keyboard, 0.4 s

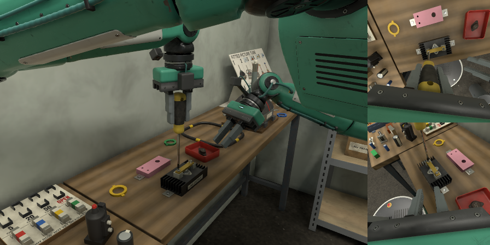R 104 312 677, -65 64 -41, -53 1 85, 24. L -14 218 614, -1 100 0, 87 1 49, 31. Camera 414, 0 35 94, 100 0 0

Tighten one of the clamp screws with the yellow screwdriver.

L> a1 f3 s1 i1 q43 x31
